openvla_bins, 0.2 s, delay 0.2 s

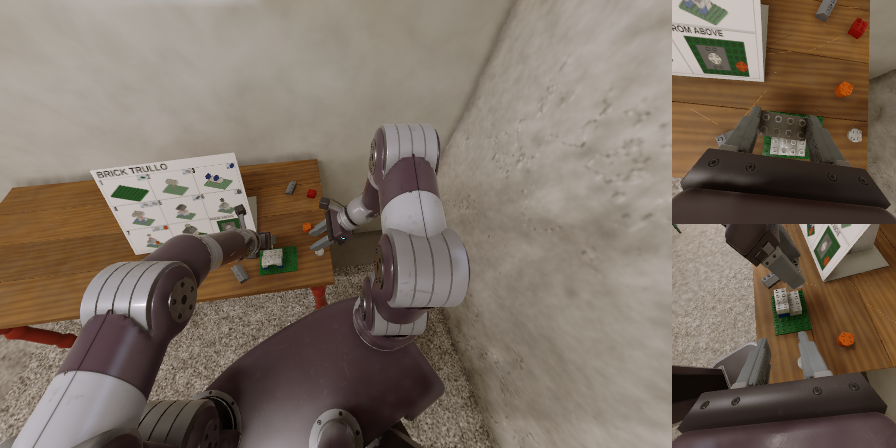R -62 48 753, -71 46 53, -13 -83 55, 40. L -236 52 788, -4 3 100, 100 -7 4, 62. Base. Camera 794, 0 -55 -83

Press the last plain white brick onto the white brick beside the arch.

128 128 128 128 128 128 109 130 130 132 127 126 127 142 128 128 128
